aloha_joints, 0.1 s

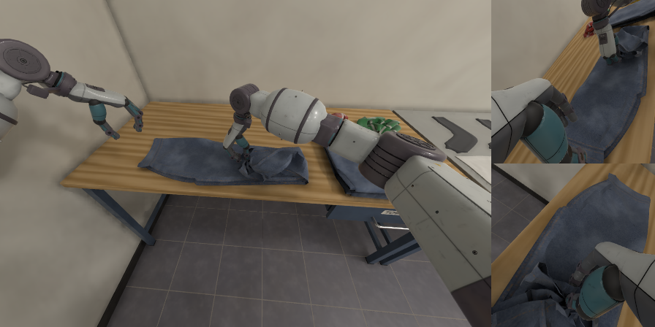R joints 106 17 -77 81 79 -87 -28, 754 56 842, 1 -46 -89, 0 89 -46, 0, tips 23 53 151, 31 73 153, 6 70 153. L joints 72 72 -23 102 92 -76 -20, 688 468 1001, -1 1 -100, -76 64 1, 50, tips 22 -22 153, 30 -93 155, 5 -93 155. Torso joints 373. Base. Head 5 45. Camera 236 7 1325, 70 6 -71, 9 -100 0
[1.259, 1.263, -0.408, 1.778, 1.613, -1.329, -0.346, 0.42, 0.022, -0.022, 0.153, 0.030, -0.093, 0.155, 0.005, -0.093, 0.155, 1.857, 0.296, -1.351, 1.418, 1.377, -1.514, -0.495, 0.00, 0.023, 0.053, 0.151, 0.031, 0.073, 0.153, 0.006, 0.070, 0.153, 0.373, 0.000, 0.000, 0.000, 0.087, 0.785]

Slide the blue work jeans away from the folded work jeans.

[1.259, 1.263, -0.408, 1.778, 1.613, -1.329, -0.346, 0.42, 0.022, -0.022, 0.153, 0.030, -0.093, 0.155, 0.005, -0.093, 0.155, 1.843, 0.301, -1.339, 1.427, 1.376, -1.487, -0.497, 0.00, 0.024, 0.074, 0.142, 0.030, 0.059, 0.148, 0.006, 0.063, 0.150, 0.373, 0.000, 0.000, 0.000, 0.088, 0.785]
